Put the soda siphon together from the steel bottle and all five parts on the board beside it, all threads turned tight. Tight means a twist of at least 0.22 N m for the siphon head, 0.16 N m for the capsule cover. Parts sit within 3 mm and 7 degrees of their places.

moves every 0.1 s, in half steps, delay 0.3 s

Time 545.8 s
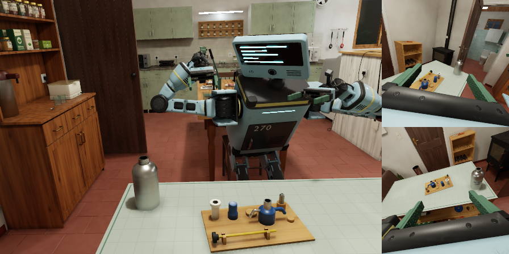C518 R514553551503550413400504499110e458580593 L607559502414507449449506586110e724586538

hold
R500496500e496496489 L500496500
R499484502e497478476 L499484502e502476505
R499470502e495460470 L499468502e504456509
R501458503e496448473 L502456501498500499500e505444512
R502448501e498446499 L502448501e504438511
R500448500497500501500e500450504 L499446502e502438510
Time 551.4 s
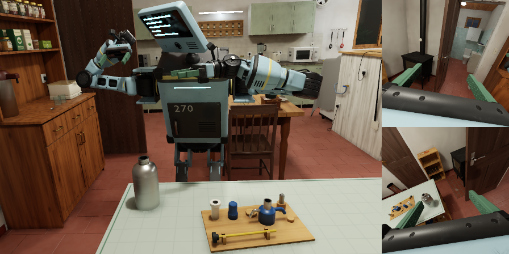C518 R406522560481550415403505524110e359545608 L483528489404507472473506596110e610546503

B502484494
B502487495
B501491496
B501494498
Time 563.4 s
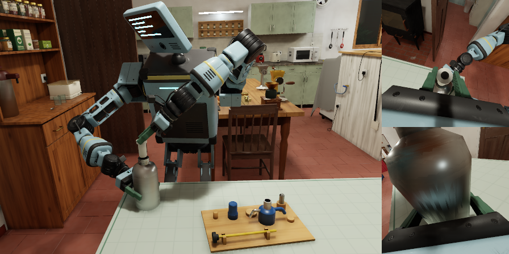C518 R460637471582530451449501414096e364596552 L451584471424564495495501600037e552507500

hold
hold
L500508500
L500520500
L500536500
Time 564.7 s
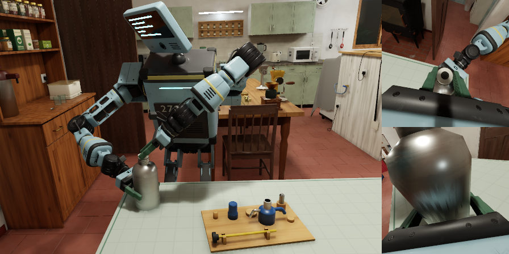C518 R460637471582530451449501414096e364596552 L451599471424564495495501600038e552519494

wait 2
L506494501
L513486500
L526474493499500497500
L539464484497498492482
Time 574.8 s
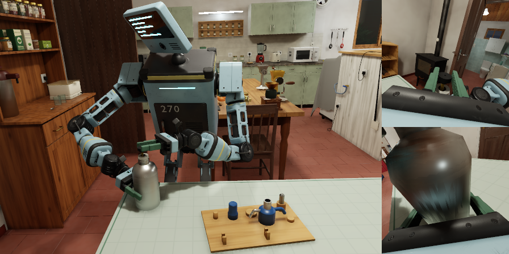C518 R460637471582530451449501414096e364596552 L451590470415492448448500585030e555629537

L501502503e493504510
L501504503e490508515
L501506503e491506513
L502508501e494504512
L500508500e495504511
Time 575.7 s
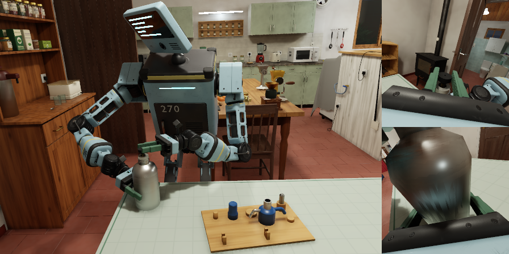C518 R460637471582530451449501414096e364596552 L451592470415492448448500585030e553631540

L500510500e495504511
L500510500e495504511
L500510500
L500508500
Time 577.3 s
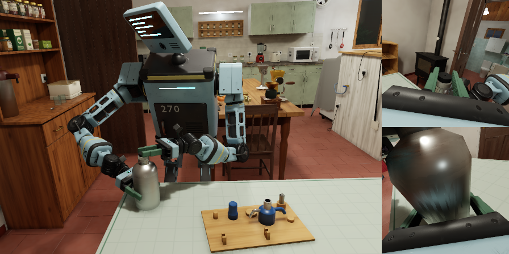C518 R460637471582530451449501414096e364596552 L451596470415492448448500585044e552632544

hold
hold
L502498501
L504494505
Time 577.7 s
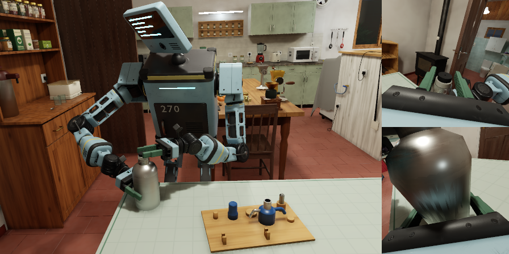C518 R460637471582530451449501414096e364596552 L451596470415493448448500585044e552632544

L511488505
L522480505500500496500
L539474502501500489526
L562478493502500479500
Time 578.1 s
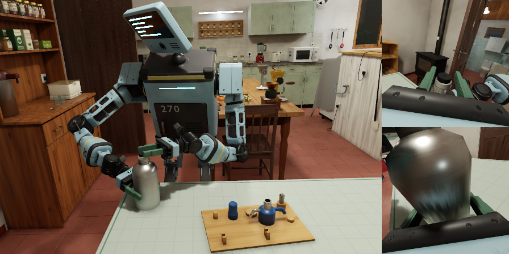C518 R460637471582530451449501414096e364596552 L452595471415493448448500585044e552632544

L579486482503500468500
L594498469506502458500
L604508463507504450500
L610516460508506445500
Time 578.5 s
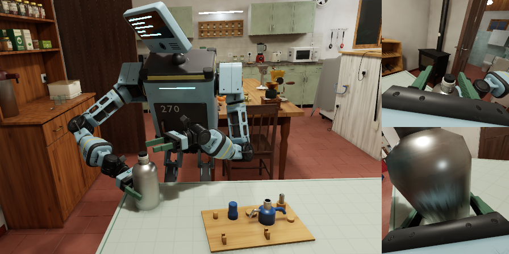C518 R460637471582530451449501414096e364596552 L462591470415503448448506585070e557631542

L610522460508508445500
L611528462508510445500
L611532462509512446500
L613536463510514449500
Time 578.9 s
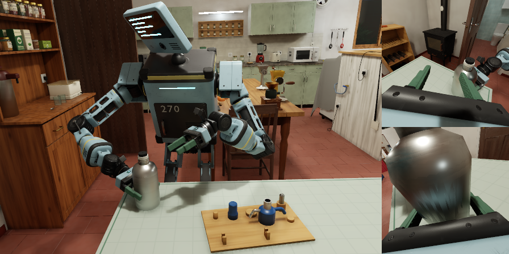C518 R460637471582530451449501414096e364596552 L485593462421537451456520587070e577619527

L610540464510516449500
L610546464513518448500
L610548464515518449500
L608552468516520452500
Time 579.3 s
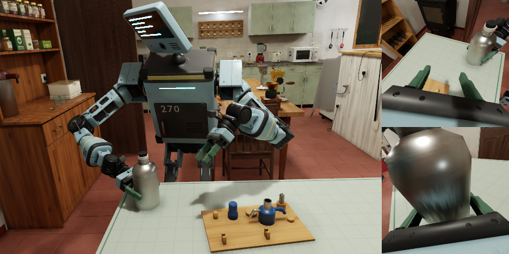C518 R460637471582530451449501414096e364596552 L509600454437568462474528592070e594602519

L608554469516522452500
L608556469517522453500
L605558470519520454500
L594554474519520458500
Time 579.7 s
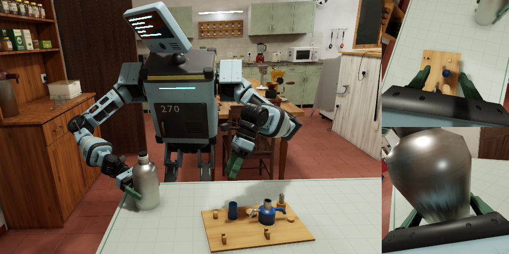C518 R460637471582530451449501414096e364596552 L533611447462590478498523597070e599590515

L579546477517518466500
L554532482513512475500
L532520489508508484500
L516510495
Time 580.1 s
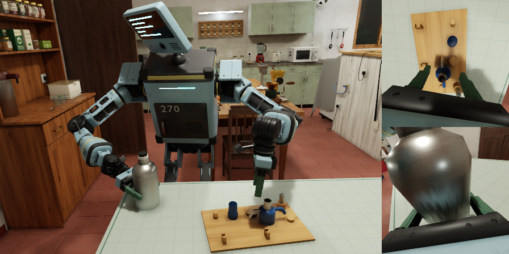C518 R460637471582530451449501414096e364596552 L554622441490599495518507598070e597584510

hold
hold
hold
hold
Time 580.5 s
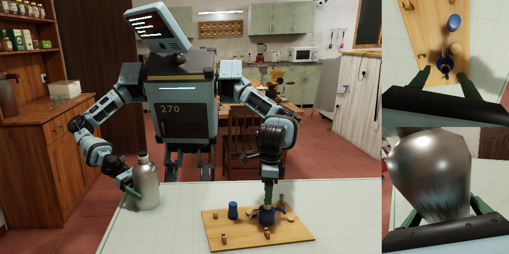C518 R460637471582530451449501414096e364596552 L561626439500600501524499597070e595583507

L500508500
L500520500
L501536503
L501548503498498499500
L502552501
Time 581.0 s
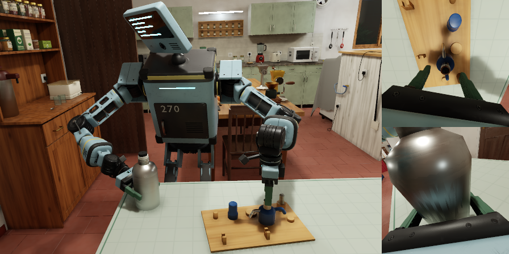C518 R460637471582530451449501414096e364596552 L561628439500600500523500597070e595583507

L500550500500500500500
L500542500
L500534500
L500522500
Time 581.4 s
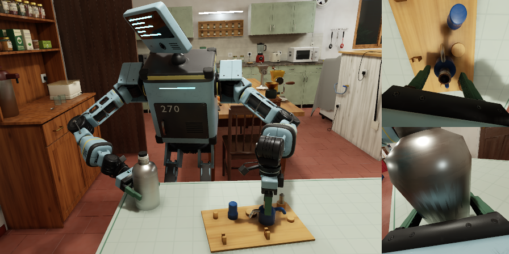C518 R460637471582530451449501414096e364596552 L561639439500600500523500597070e594587508

L500510500
L500504500
hold
hold
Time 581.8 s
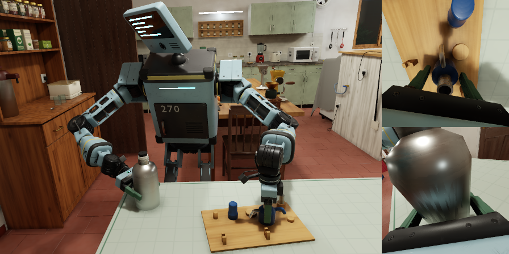C518 R460637471582530451449501414096e364596552 L561644439500600500523500597070e593589509

L500500500500500500470
hold
hold
hold
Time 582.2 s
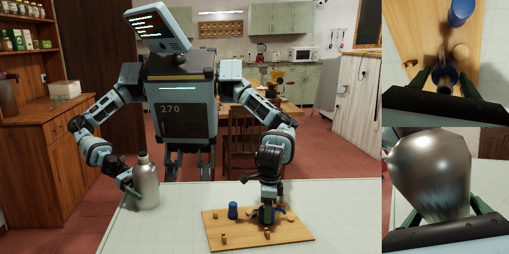C518 R460637471582530451449501414096e364596552 L561644439500600500523500597063e593589509

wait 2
L500494500
L500484500
L495470502500498500500
L486456506500496500500
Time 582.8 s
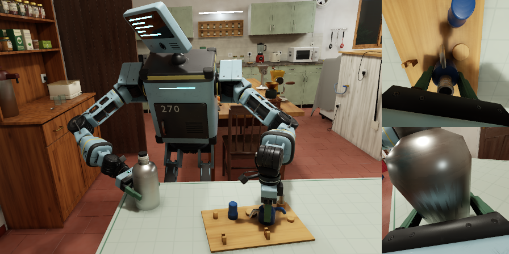C518 R460637471582530451449501414096e364596552 L561644439500600500523500597056e593589509

L471440512500492500500e498492495
L454428519500488500500
L435420526500484500500
L422416530500480500500e490460475
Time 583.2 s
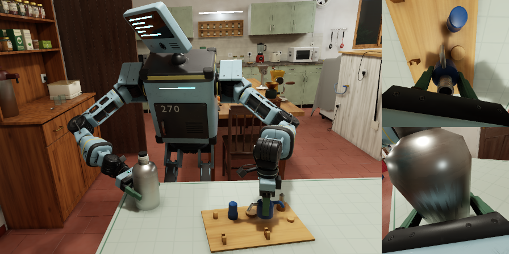C518 R460637471582530451449501414096e364596552 L558635440500600500520500598056e594587508

L415418535500478500500e492436467
L414420537502478501500e489426465
L410426540502478501500e479424462
L406428540502478501500e470418462
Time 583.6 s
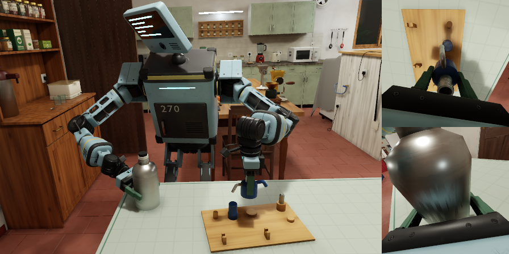C518 R460637471582530451449501414096e364596552 L544620446500600499508501600056e592583505

L403434540502478501500e458424463
L400436541500478500500e447434467
L398444542500478500500e438438468
L395450543500478500500e431446472
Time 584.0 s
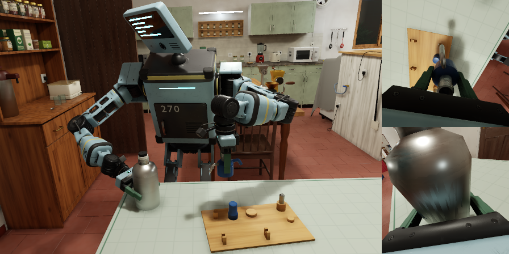C518 R460637471582530451449501414096e364596552 L522602455500600500489500599056e586563495

L392460544502478501500e421454475
L390466545501478503500e416454480
L388474544499478502500e413462485
L391484548500478500500
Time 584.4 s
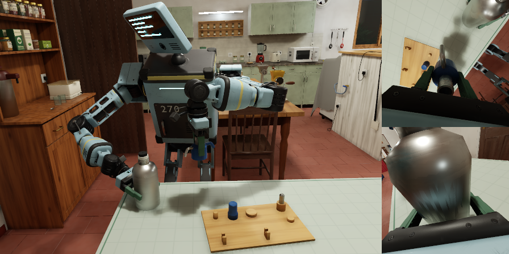C518 R460637471582530451449501414096e364596552 L499591465501600501473500596056e570551489

L398490542500480500500
L415496535500484500500
L440500526499488502500
L462500517499492502500
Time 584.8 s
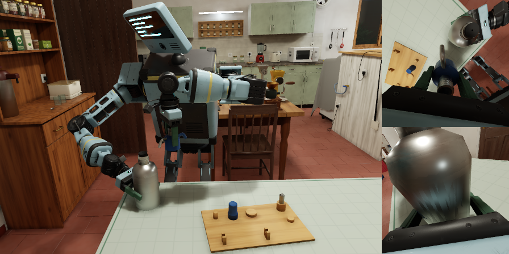C518 R460637471582530451449501414096e364596552 L476587475501600501458500591056e550545487

L483500507
L495498502
hold
hold
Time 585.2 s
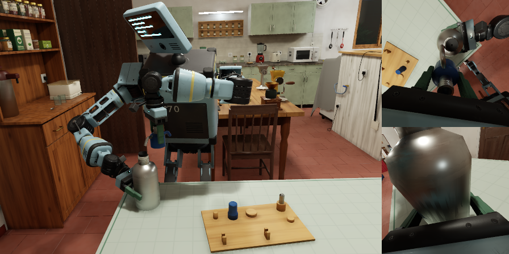C518 R460637471582530451449501414096e364596552 L466588479500600501452500588056e542545487

L495500497500484500500
L488500494500464500500
L480500487500436500500
L471498483500412500500
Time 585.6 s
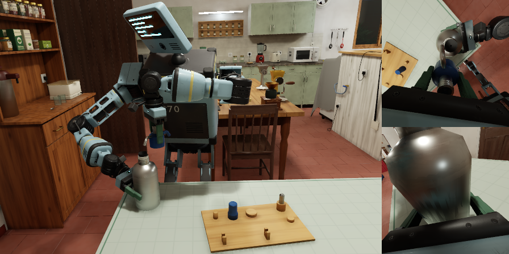C518 R460637471582530451449501414096e364596552 L466587478500600501451499587056e542545487

L465498480498398499500
L463500479498392499500
L466502483500388500500
L471504485499388502500
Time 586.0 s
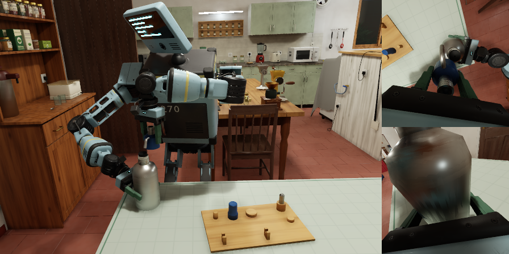C518 R460637471582530451449501414096e364596552 L461587475500600501413499550056e537544488

L480508490500388500500
L489512495500388500500
L496514498500392500500
L500514500500402500500
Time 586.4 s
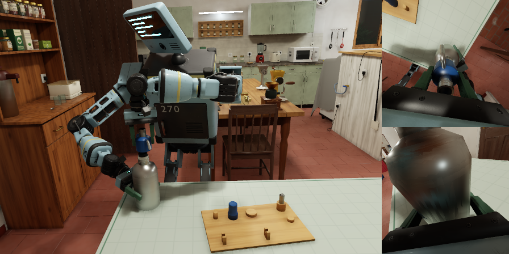C518 R460637471582530451449501414096e364596552 L454588472499600501405499469056e529543489

L500510500500426500500
L500506500500452500500
L500502500500476500500
hold
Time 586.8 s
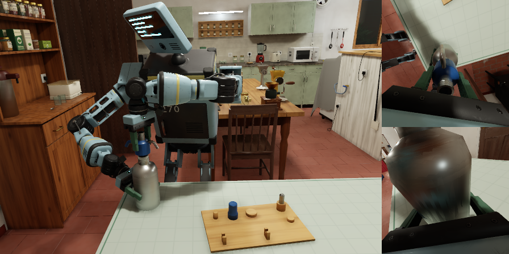C518 R460637471582530451449501414096e364596552 L453592471499600501457500410056e528544490

L500500500
L500500500500500500500
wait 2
L499500502
L499502502
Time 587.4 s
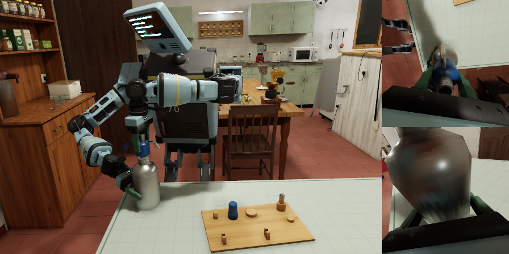C518 R460637471582530451449501414096e364596552 L453592471499600501467500406056e528544490

L499504502
L500506500
L500508500
L502510501
L502510501502498501500
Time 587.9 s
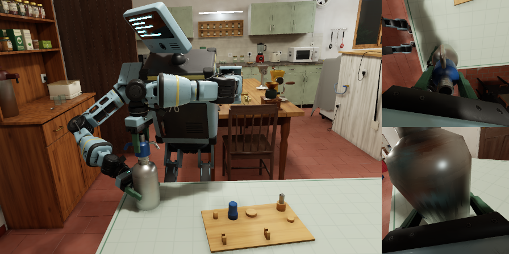C518 R460637471582530451449501414096e364596552 L453593472499600501467500406056e528544490

L500508500
L500508500500500500500
L499508502
L499508502
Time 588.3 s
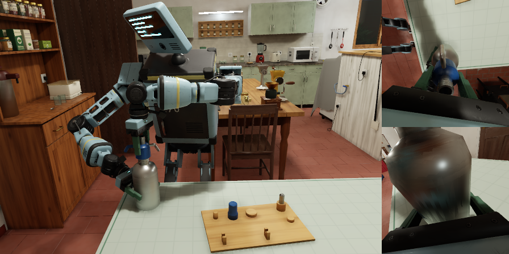C518 R460637471582530451449501414096e364596552 L453595471498600501468501405056e528546489

L500510500
L500510500
L500506500
L500504500
